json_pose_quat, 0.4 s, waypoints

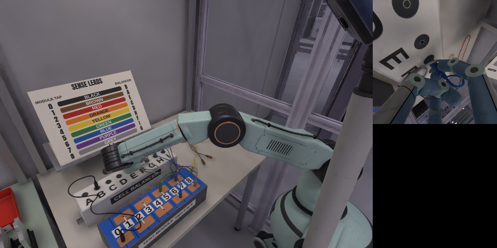R 553 372 127, 47 -50 -73, 49 -54 69, 22, tips 0 28 102, 12 7 144, -13 9 145. Base. Camera -48 664 742, 60 -59 -54, -68 -73 3
{"arm": {"position": [0.553, 0.372, 0.127], "rotation": [0.343, 0.867, 0.335, 0.137], "gripper": 0.022, "thumb": [0.000, 0.028, 0.102], "index": [0.012, 0.007, 0.144], "middle": [-0.013, 0.009, 0.145]}, "base": [0.000, 0.000, 0.000]}

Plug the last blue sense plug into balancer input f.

{"arm": {"position": [0.554, 0.371, 0.125], "rotation": [0.343, 0.867, 0.335, 0.136], "gripper": 0.032, "thumb": [0.000, 0.028, 0.101], "index": [0.018, 0.011, 0.145], "middle": [-0.018, 0.010, 0.146]}}
